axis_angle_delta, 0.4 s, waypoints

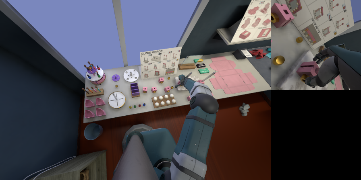R 494 585 86, 37 -7 -93, 16 99 -1, 56, tips 15 11 124, 24 83 125, 7 82 125. Base. Head 80 67. Camera -50 231 913, 7 38 -92, 99 -17 0

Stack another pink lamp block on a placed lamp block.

position: -3.5 0.0 3.5; rotation: 0.24 0.87 0.43 1.5; gripper: 5.7; thumb: 0.0 0.0 0.0; index: -0.1 0.0 0.0; middle: 0.0 0.0 0.0
base: 0.0 0.0 0.0
head: -0.1 0.0
